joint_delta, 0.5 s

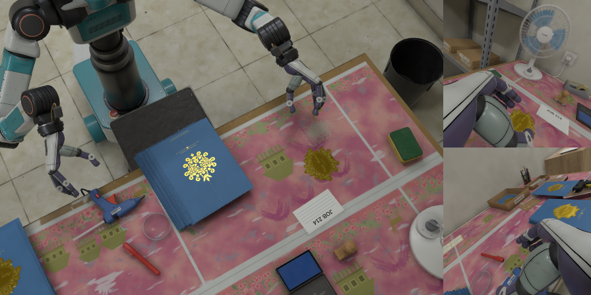R joints 45 42 -6 138 26 -101 111, 572 -253 163, 69 49 -54, 52 -85 -11, 77, tips 15 4 123, 21 95 122, 4 97 123, -12 97 120, -28 96 101. L joints 50 44 -4 110 31 -77 88, 686 348 160, 67 -48 -57, -59 -81 -1, 47, tips 15 -17 122, 21 -79 123, 4 -79 123, -12 -81 120, -28 -82 106. Torso joints 175. Camera 1123 -155 1365, -34 19 -92, 49 87 0

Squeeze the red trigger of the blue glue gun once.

R655532228459383357561499t500497499i500498500m500497500r500497500l500499501 L694406307237370442430503t500502500i500500500m500499500r500500500l500501501
